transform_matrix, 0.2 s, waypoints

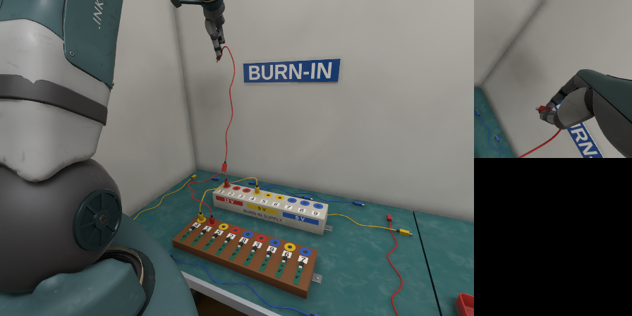R 604 371 530, 17 1 -99, 76 64 13, 0, tips 18 36 124, 16 56 126, 7 45 62. Base. Camera 62 -236 508, 64 66 -39, 70 -71 -6
matrix: -0.629 0.759 0.168 0.604 0.770 0.637 0.007 0.371 -0.102 0.134 -0.986 0.530; gripper: 0.000; thumb: 0.018 0.036 0.124; index: 0.016 0.056 0.126; middle: 0.007 0.045 0.062
base: 0.000 0.000 0.000

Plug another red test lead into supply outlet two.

matrix: -0.772 0.599 0.214 0.585 0.611 0.792 -0.010 0.479 -0.176 0.123 -0.977 0.528; thumb: 0.020 0.058 0.115; index: 0.020 0.035 0.116
base: 0.000 0.000 0.001
